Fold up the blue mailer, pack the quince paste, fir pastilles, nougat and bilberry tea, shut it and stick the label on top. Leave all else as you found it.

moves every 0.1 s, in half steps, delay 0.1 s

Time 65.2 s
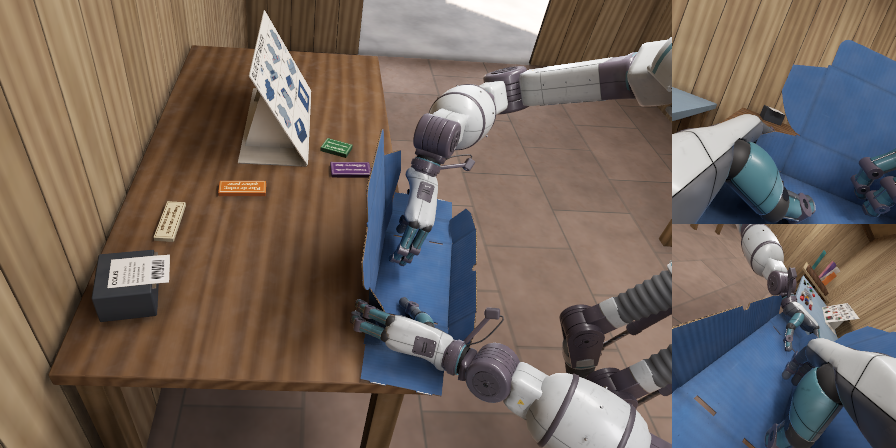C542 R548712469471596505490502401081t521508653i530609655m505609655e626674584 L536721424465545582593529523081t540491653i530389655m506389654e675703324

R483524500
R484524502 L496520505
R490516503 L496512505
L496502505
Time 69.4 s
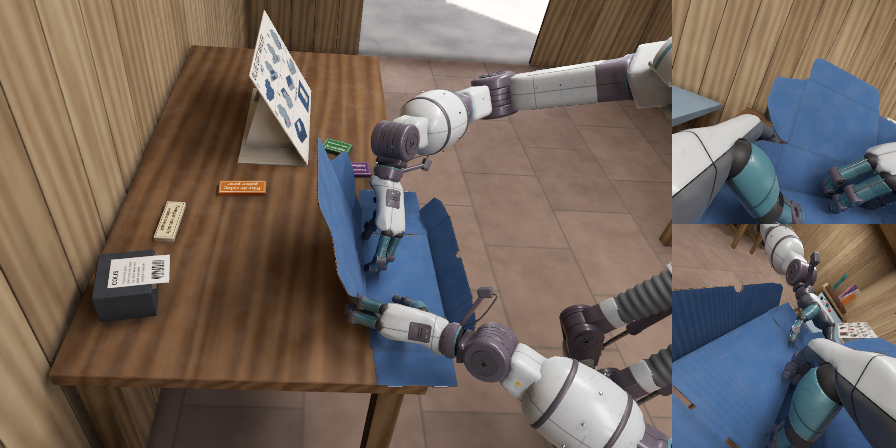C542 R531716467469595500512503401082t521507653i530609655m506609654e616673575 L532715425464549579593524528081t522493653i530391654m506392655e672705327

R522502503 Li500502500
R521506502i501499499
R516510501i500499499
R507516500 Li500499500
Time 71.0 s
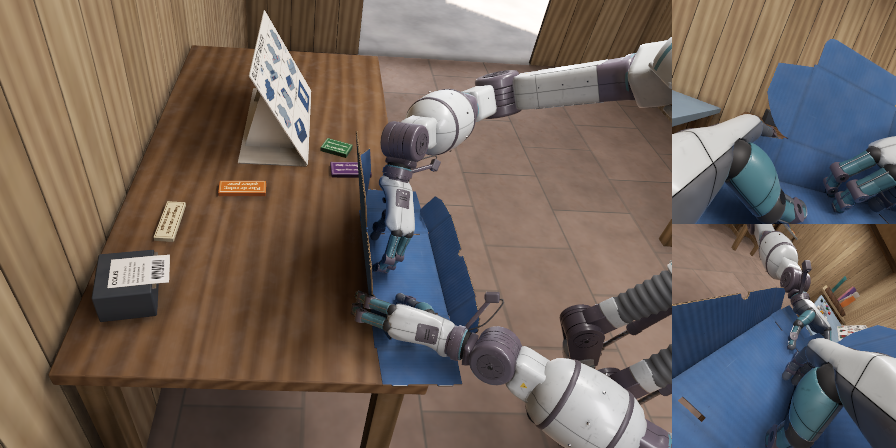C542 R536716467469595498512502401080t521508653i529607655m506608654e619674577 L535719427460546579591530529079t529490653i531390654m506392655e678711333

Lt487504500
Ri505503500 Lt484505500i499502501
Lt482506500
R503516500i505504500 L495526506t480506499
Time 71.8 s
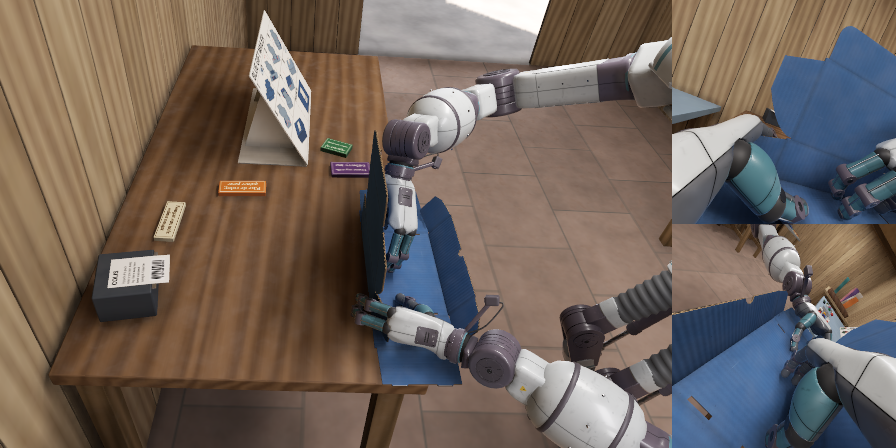C542 R538715469469595499515504401081t521508653i533611654m506608654e620673579 L535719427460545580591529529077t530489654i530392655m506392655e678711332

R516464545488516487500t500511500i497488500m500490500 Lt472508496
R516472551482524483500t500511500i499488500m500489500e542486549 Lt471509496
R516474551480526483500t500510500i500489500m500489500e547486552 Lt470509495
R514474552480526483500t500509500i500495500m500495500 Lt470509495
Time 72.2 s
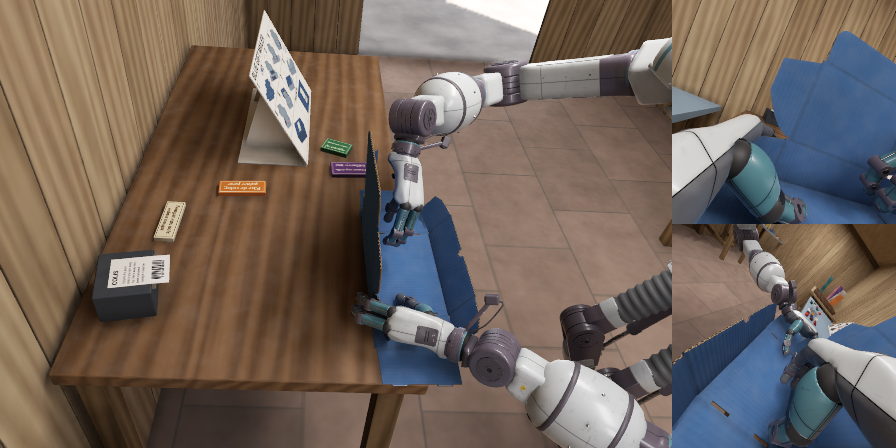C542 R543706478476597493503493400057t521519653i530596654m506597654e627670588 L535719427460544580591529530078t528490653i530392654m506392655e678711333

R514476549481526482500t500502500i500496500m500495500 Lt469509495
R513476550481528482500t500502500 Lt468509495
R514476549480528483500t500502500i500497500m500498500 Li500500501
R513476550480526483500t501513498i500492499m500496499 Lt468510494
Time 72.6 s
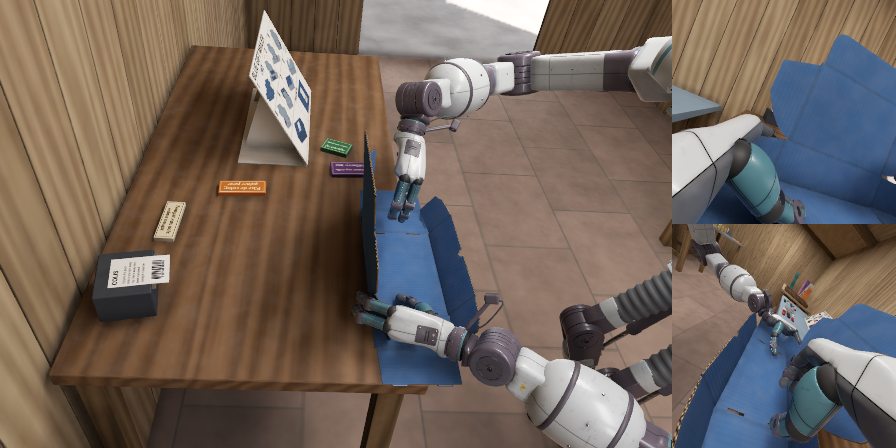C542 R548700488486597482482480404044t522525653i530589654m506589654e638667599 L535718427460544580591528530079t526491653i530392654m506392655e678712333

R509476548482528483500t500502500i500501500m500499500 Lt468510494
R504476545482530483500i500502500 Lt479508497m500501500
R497476542485530484500m500502501 Lt492498500i500504500m500503500
R493476540486530485500m500501500 Lt495489500i500509500m500505499
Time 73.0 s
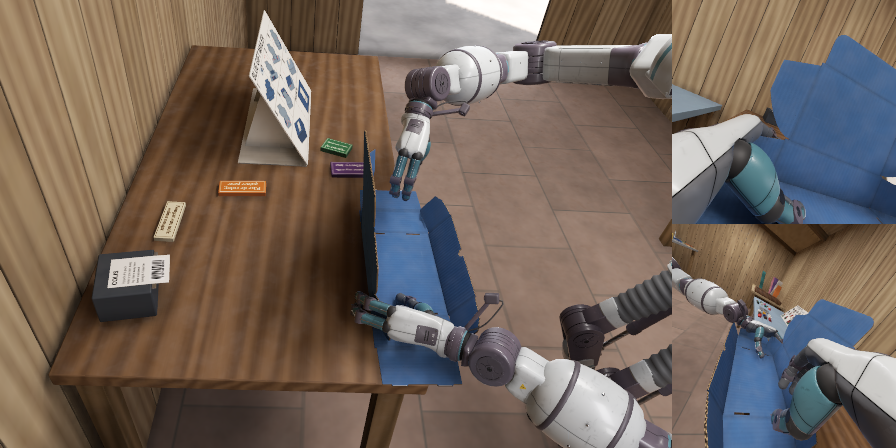C542 R551694498493595471459470414037t522530653i530587654m506587654e649663608 L535718427460544580591528530079t526491653i530391655m506392655e678712333

R492474539488530484500e533466528 Lt495485500i500512500m500506499
R488474537489532486500e529462526 Lt492491500i500505500m500502500
R482474536490534487500 Lt490494499i500505499m500506500
R482474533492532486500 Li500504499m500507500
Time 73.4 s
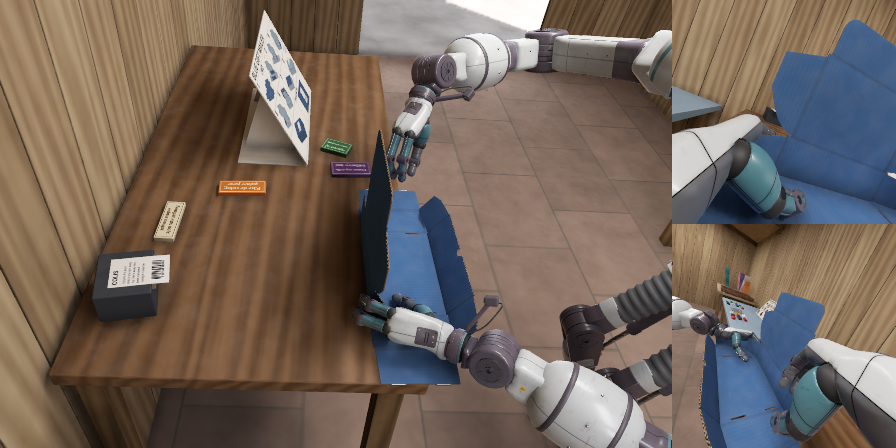C542 R550687506496593463437469429040t521528653i530588654m506588654e657656614 L535720427460545580591529529059t532479654i530401655m506397654e678712333

R481472532491532484500 Lt490500500i500503500m500505500
R478474527492532483500 Lt490502500i500500501
R474476519494532482500 Lt489503500i500499500
R470478510494530479500 Lt489504500i500499500m500499500
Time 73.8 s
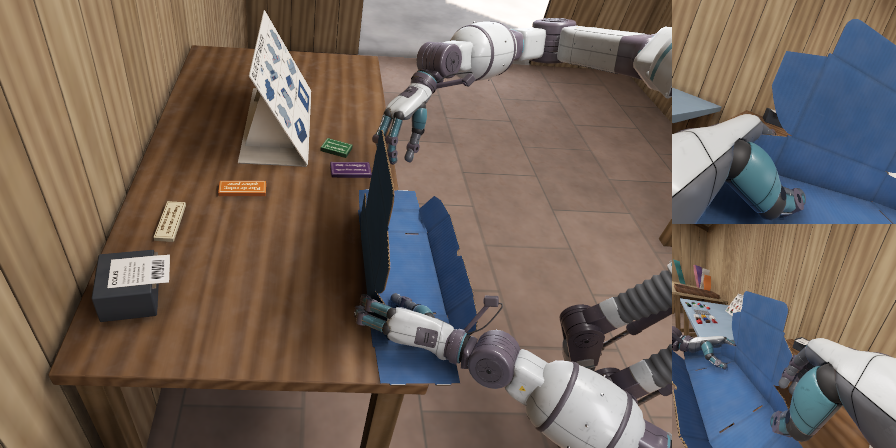C542 R546681513497591458418474449040t521528653i530588654m506588654e660650617 L535720427459545579591530529055t532478653i530403655m506403654e679712334

R466480498496526475500
R462480489498522474500 Lt489505500i500499500
R459482476499520476500
R462488466499516478500
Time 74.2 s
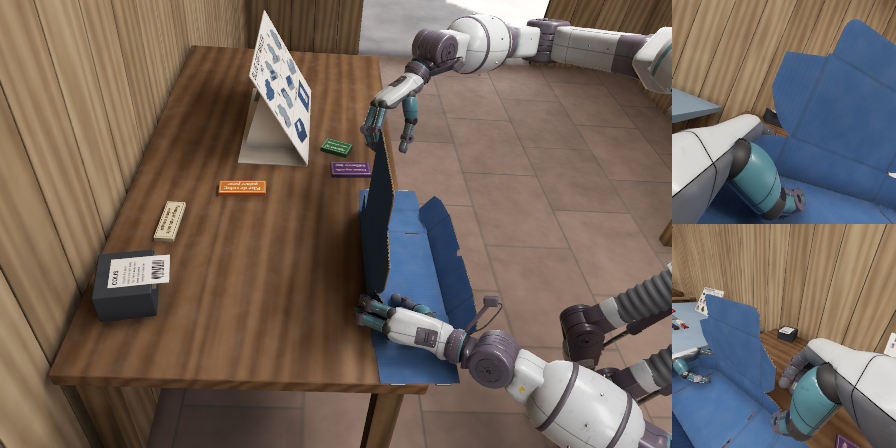C542 R540675513504589454406488467040t521528653i530588654m506588654e653650614 L535720427459545579591530529056t532479653i530401655m506402654e679712334

R466498455500510487500
R472504449e452514469
R475506446e458514471 Lt489505500
R477506450501498502500t500502500i500499500m500499500e460514470
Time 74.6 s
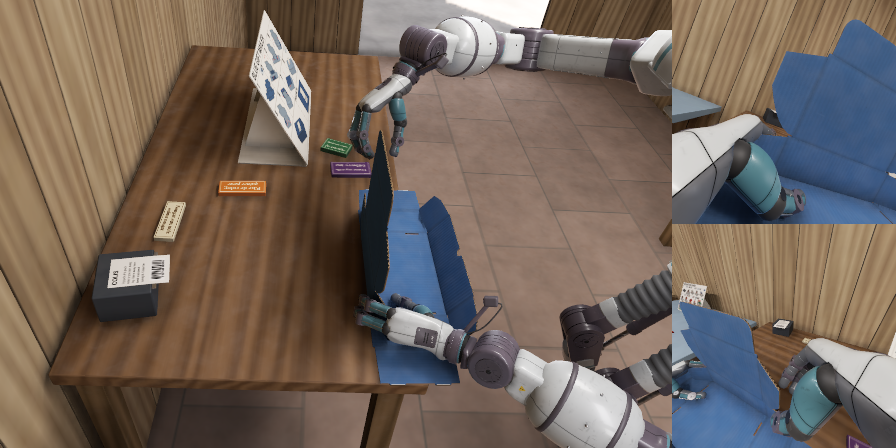C542 R533674504510588453403498475040t521528653i530588654m506588654e640654606 L535720427459545579591530529057t532479653i530401655m506402654e679712334

R482506466506492501500t500503499
R489506486508486501500t501510498i500495499m500497499
R491502494510482503500t500503500i500498500m500498500
R490504497511480504500t500502500i500497500m500496500
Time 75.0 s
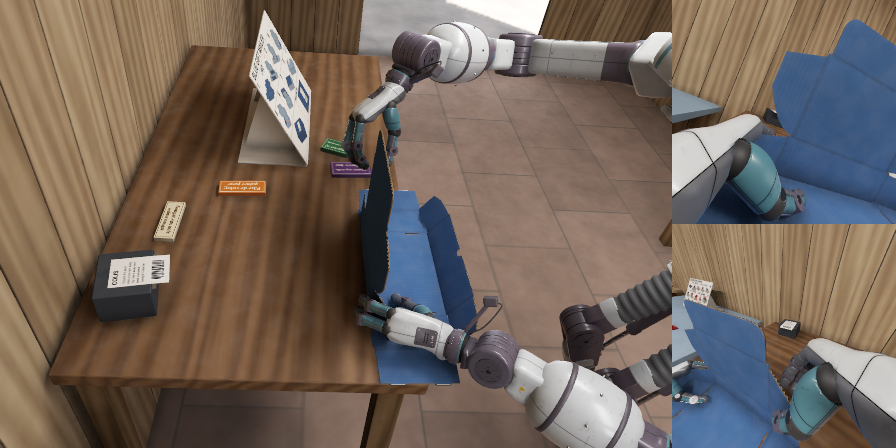C542 R530674496512589457405498470035t522532653i530586654m506587654e633656601 L535720427459545579591530530057t532479653i530401655m506402654e679712334

R490504493511480502500t499500501i500498501m500496501
R490504493511482502500t499502500i500497500m500496500
R489504496506478505500t500503500i500496500m500496500
R488504497503474508500t500505499m500498499
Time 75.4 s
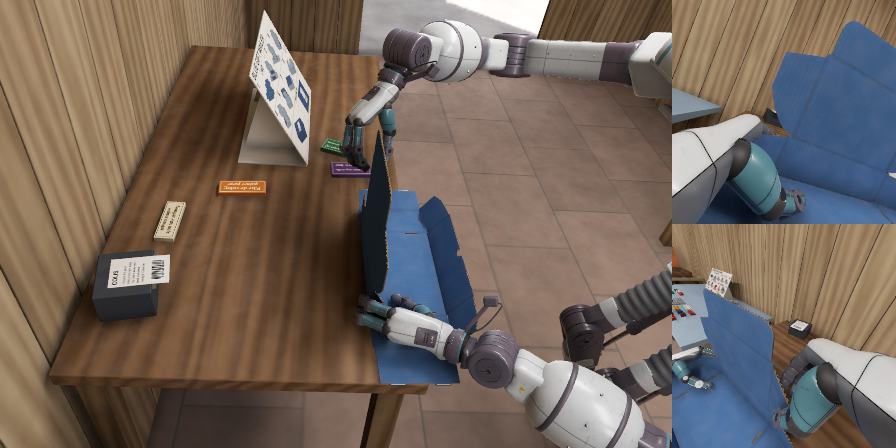C542 R529675496516593466410499456028t521534653i530583655m506582654e628655597 L535720427459545579591530529057t532479653i530401655m506402654e679712334

R486500501499470508500t501514496i500491497m500496498
R484500502494466509500t502517495i500490497m500495498
R484500502493464510500t502523492i499486495m500493498
R483500500493464510500t501517494i499487496
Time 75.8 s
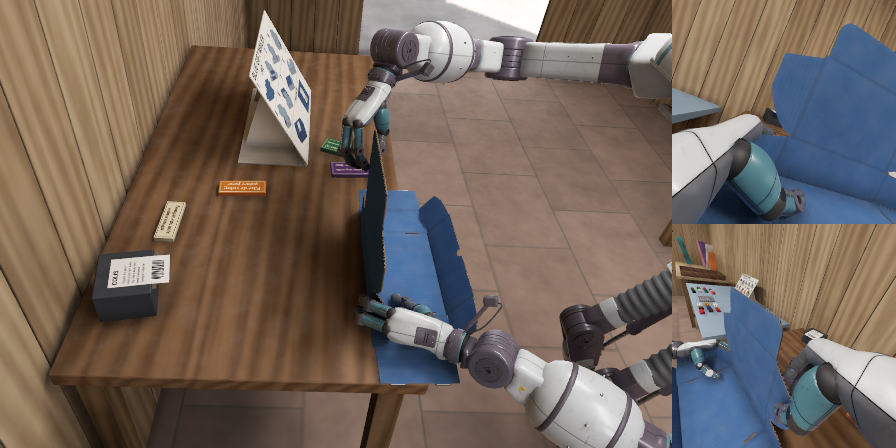C542 R526675496516594470423493437013t523544651i530577653m506578653e625656594 L535720427459545579591530529057t532479653i530401655m506402654e679712334

R483500500493466510500t500515495i500485496m500495499
R482500499493466510500t500514495i500483495m501495499
R480500500493464510500t500512495i500484494m500497499
R480500500496464511500t499510497i500486496m500497500
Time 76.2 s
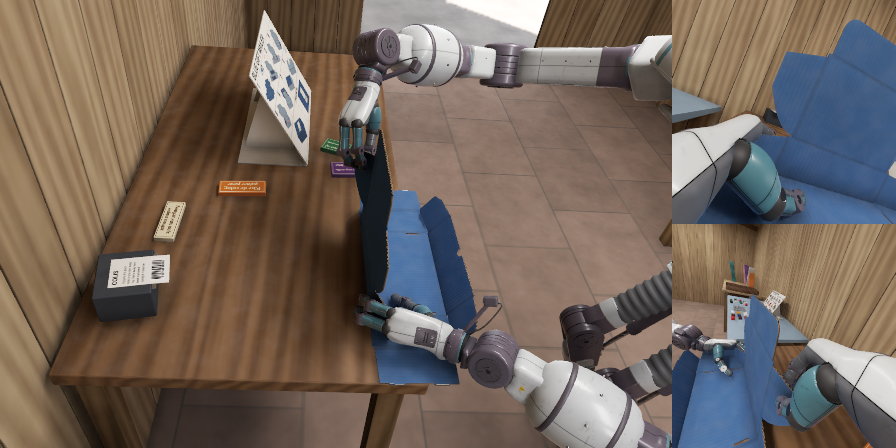C542 R523675495516594469443484420001t524551649i530574653m506571651e620660589 L535720427459545579591530529057t532479653i530401655m506402654e678712334

R480500497496464511500t498504499i500490497m500500501e466496465
R482498496494464509500t498501500i500494498m500501501
R481500494493464510500t499501499i500498499m500501500
R482500493494468509500t499503498m500499499
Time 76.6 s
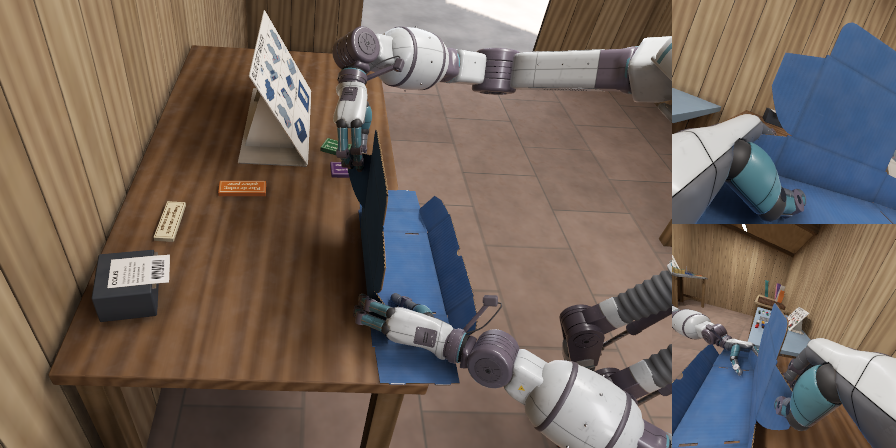C542 R520674494516594469468476409002t525549651i530575654m506569652e614660581 L535720428459545579591530529058t532479653i530401655m506402654e678712334

R493500498500492503500i500499499m500499499
R502500503502520496500t498503499m500500499
R509500508504532492500t498502499i500499500m500501500
R509500506503534490500t498500499i500501499m500503500
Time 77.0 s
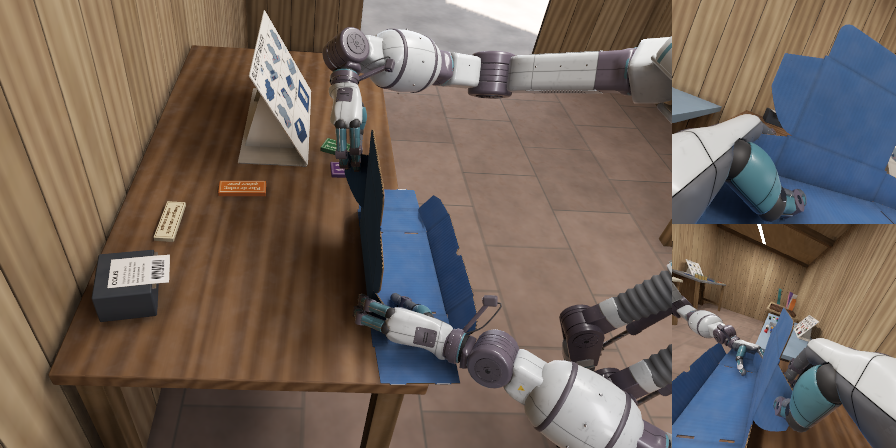C542 R519674494515594469474474407003t526549650i530576654m506569651e612661579 L535720427459545579591530529058t533480653i530400655m506402654e678712334

R508502504501534492500t498497500i500503500m500505501
R508502504502534493500t498500499i500501499m500502500e536492541
R508500507502536493500t498497499i500504500m500504500
R508502507502536493500t498495500i500502500m500504501
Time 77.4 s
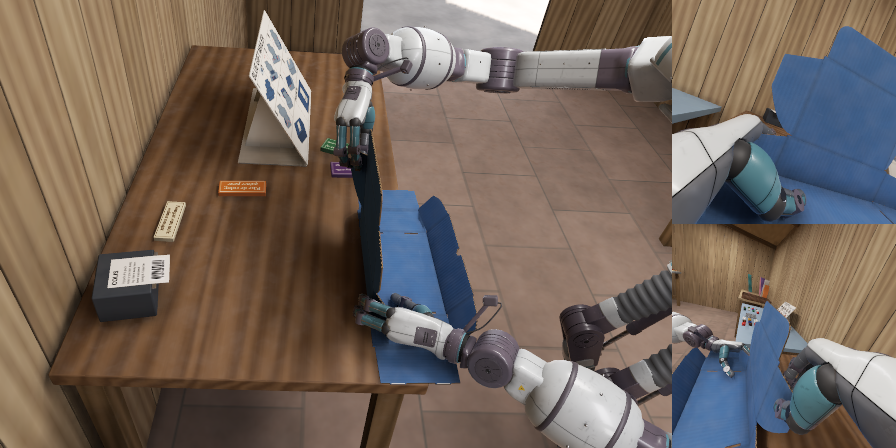C542 R521674495513594467449478417010t524546650i530578653m506573651e619660587 L535720428459545579591530529058t532479653i530400655m506402654e679712334

R509506506503534490500t497488502i500506501m500509502
R508504507501532492500t497487503i500504501m500507502
R501504522496528491500t499489503i500507501m500509502
R498504537489524488500t500491502i500507501m500509502
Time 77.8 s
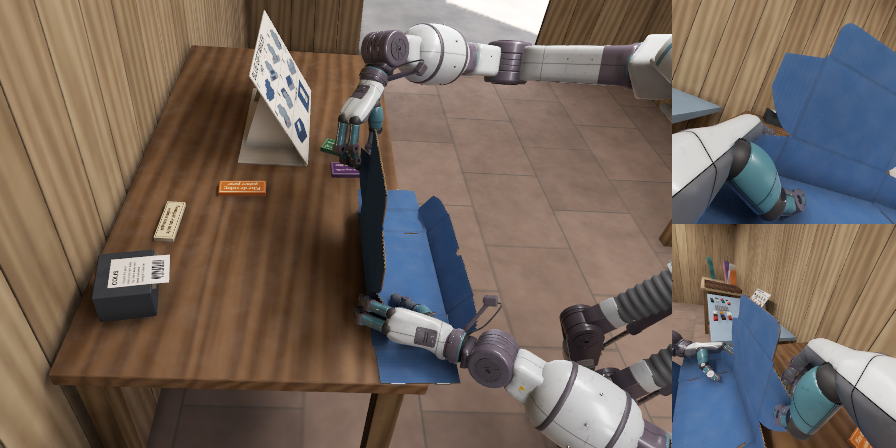C542 R523674496511593466428484433026t521536651i530583654m506580653e625658594 L535720427459545579591530530058t533479653i530400655m506402654e679712334

R495504544484522489500t501494501
R495506544484522489500
R495504544484522489500t500498500e536496528
R495504544484522489500m500501500
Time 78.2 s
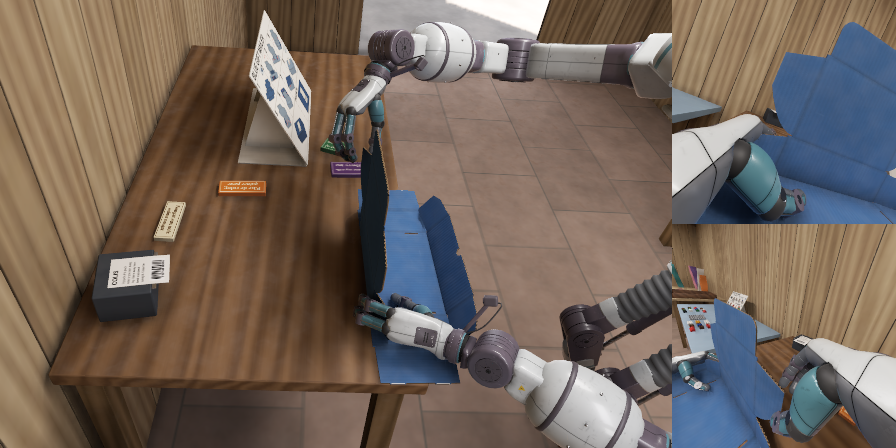C542 R523674504511589455416484448042t522527653i530590655m506589654e633659599 L535720427459545579591530530057t532479653i530400655m506402654e679712334

R495504544483522488500
R496506541484520489500
R496504525491512494500
hold
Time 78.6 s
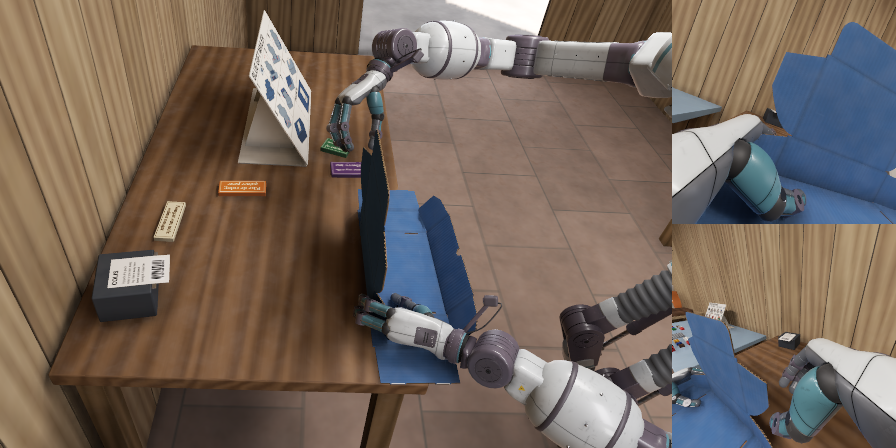C542 R522674513510581443408486464043t521526653i530590655m506590654e640658604 L535720427459545579591530530057t532479653i530400655m506402654e679712334

hold
hold
hold
hold
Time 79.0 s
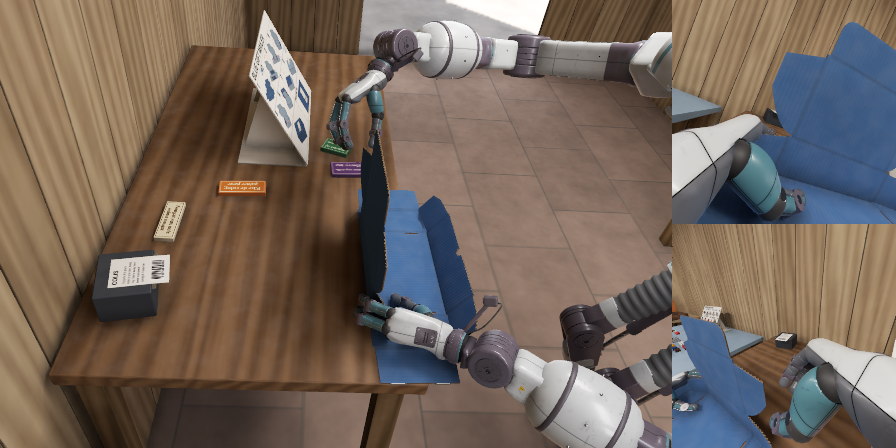C542 R522674514510581442407486466043t521526653i530590655m506590654e641658605 L535720427459545579591530530057t532479653i530400655m506402654e679713335

R506542505494512492500t500497500i500503500m500503500 L498516501493500500500
R514582512489524486500t500493500i500506500m500507500 L498516501490500500500
R519602516485528484500t500491500i500508500m500509500e553518520 L500514503488502501500
R518596514485528486500t500493500 L498514504487502502500
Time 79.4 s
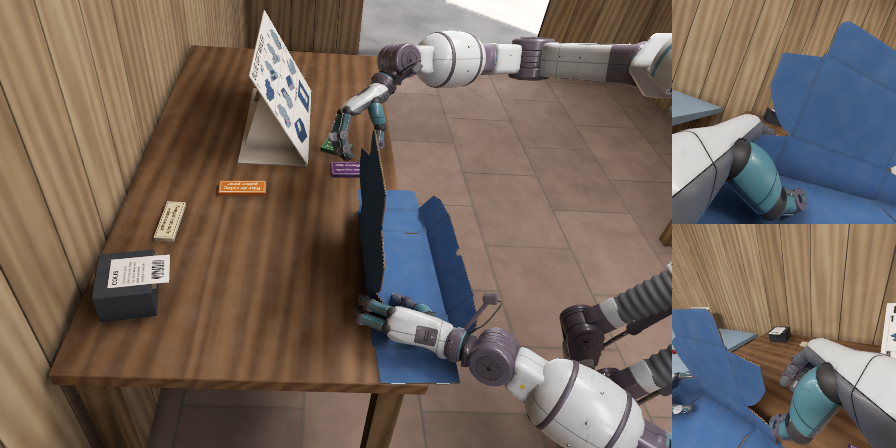C542 R524685516508577436403491477052t521522653i530594655m506595655e645660606 L535721427459548578591531529057t534479653i530400655m506402654e679713335

R516594508486526485500m500503500 L498514501486500501500
R516592501488522487500 L498516501487500500500e492494493
R510588490490514493500 Le494494495
R508578477492506499500
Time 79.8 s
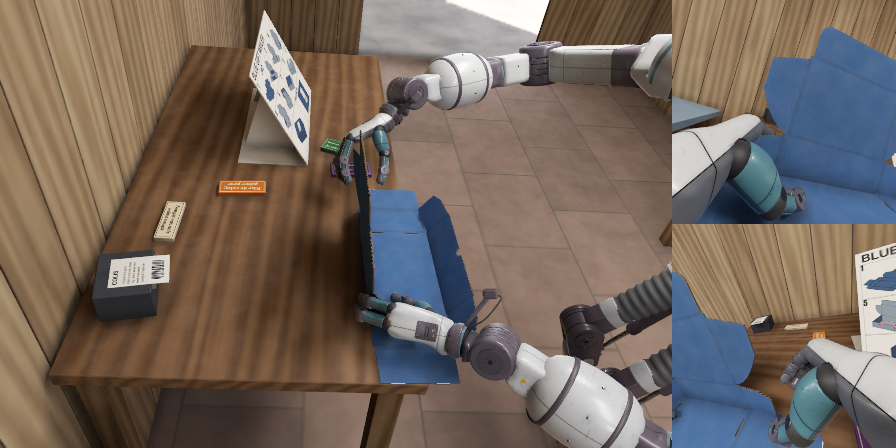C542 R528705517503569428400500495062t521517653i530598655m506599655e654665609 L535720428459552575591532527057t534478653i530400655m506402654e677711333

R504550459492502499500
R509524448493500498500 L497516500494500502500
R525510456497500500500
R547504470498500501500
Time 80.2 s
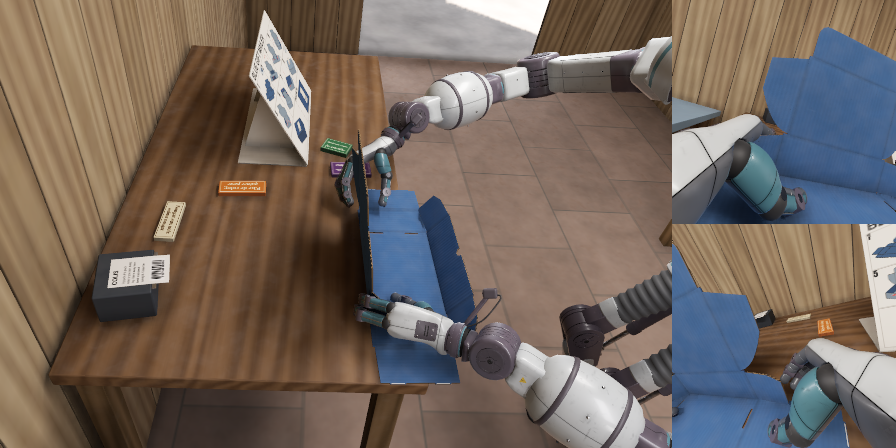C542 R530714508503565424400500496062t521517653i530599655m506599655e655672605 L535720428460553575591532526057t535479653i530400655m506402654e676710332

R560502480e534480525
R558502484
R536502488
hold
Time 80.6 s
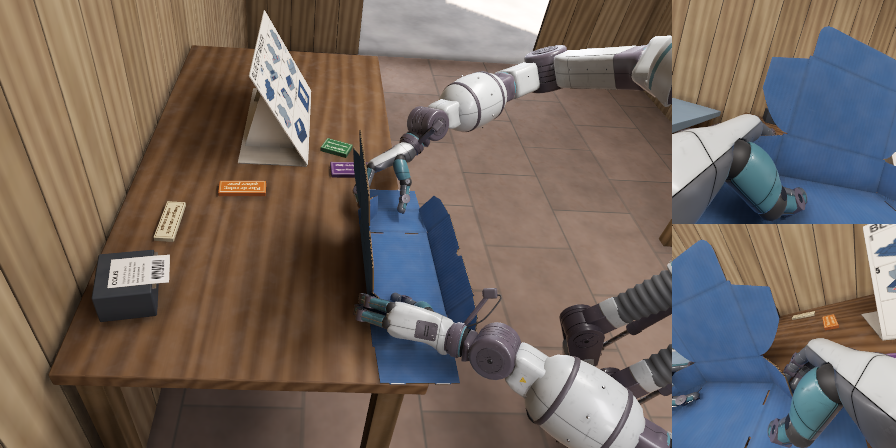C542 R542714503502565424400499497063t521517653i530600655m506599655e661669609 L535720428460553575591533526057t535479653i530401655m506402654e676710332

Ri500498499
hold
hold
hold
hold
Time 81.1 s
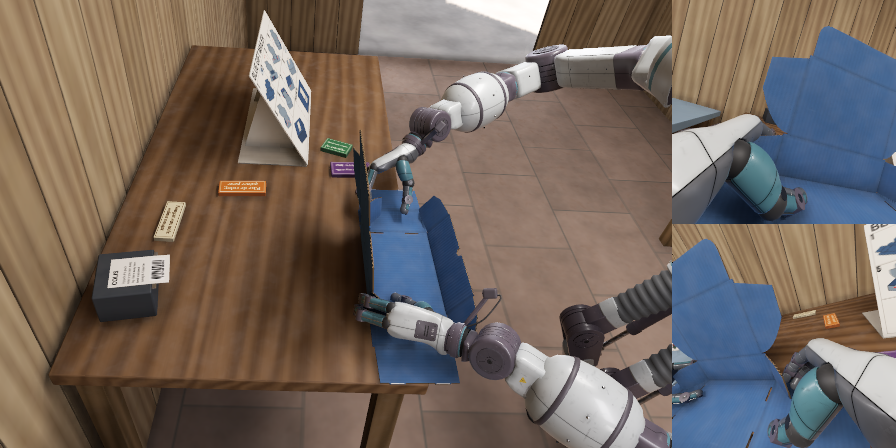C542 R543714503503564424400500496062t521517653i530600654m506599655e662668610 L535720428460553575591532526057t535479653i530401655m506402654e676710332

R499500498
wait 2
Ri501498501
hold
R508502487
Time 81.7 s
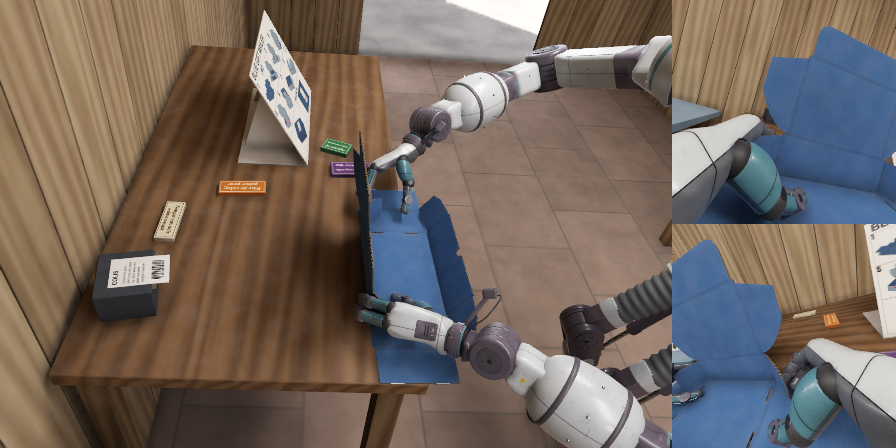C542 R543714503503564424400500496062t521517653i530600654m506599655e662668610 L535720428460553575591532526057t535479653i530401655m506402654e676710332

R522502463
R525500444503500500500
R514498439507500500500
R502494443517500500500i500499499
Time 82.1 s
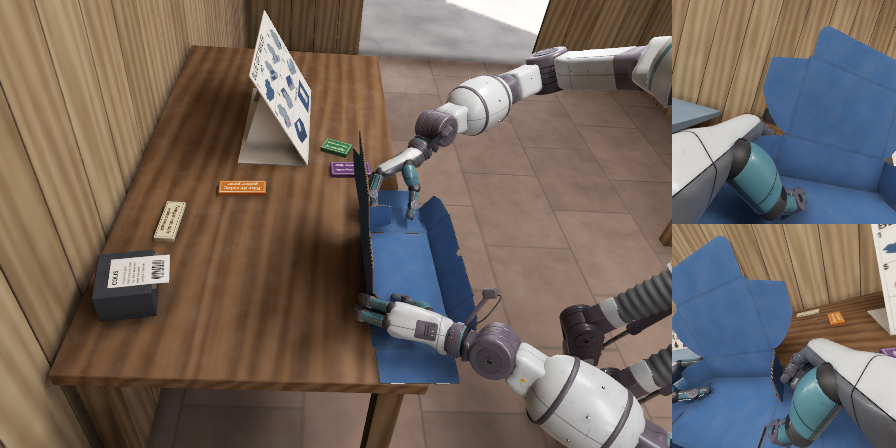C542 R546713496502565424400500497062t521517653i530599655m506599655e662671609 L535720428460553575591532526057t535478653i530401655m506402654e676710332

R493490450526500501500i500500499
R486488455530500500500
R486486458533498500500
R486486465530498503500t500504500i500497500m500496500
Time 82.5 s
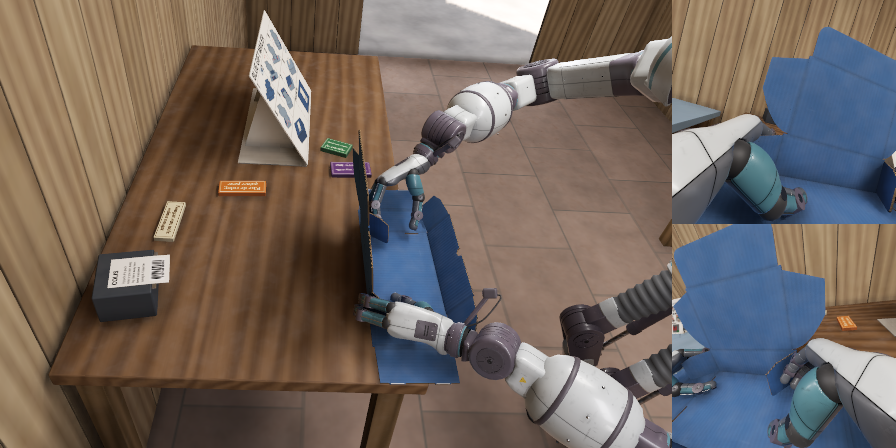C542 R546712486502576435400500497061t521517653i530597654m506599655e654677602 L535720428460553575591532526057t535479653i530401655m506402654e676710332

R486490478524500502500t500507500i500493500m500493500
R486498511507500500500t500510500i500490500m500490500e486488501
R487506552484498499500t500511500i500490500m500490500e529472536
R490510587474500499500t500510500i500490501m500489500e558458557
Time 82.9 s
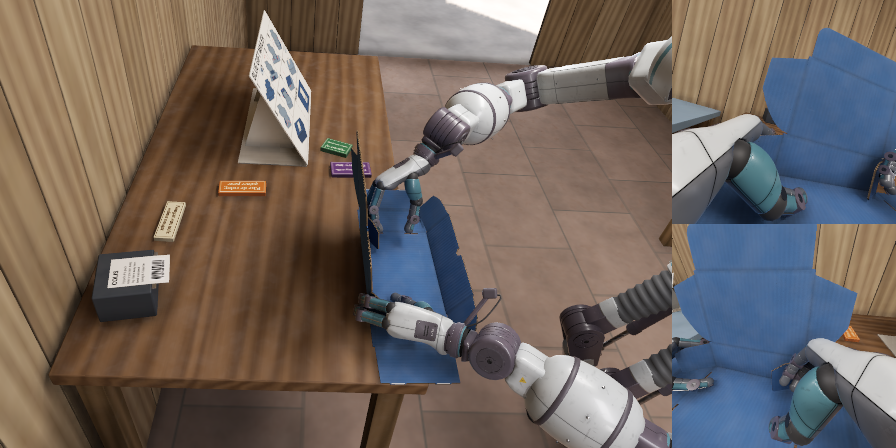C542 R543710482501585448400500497048t522523653i530590654m506592655e646677597 L535720428460553575591532526057t535479653i530400655m506402654e676710332

R498510604476500498500t500510500i500491501m500489500
R506506608484500499500t500508500i500496500m500495500
R513504608492500499500t500503500i500497500m500496500
R525504594496500501500i500498500m500499500
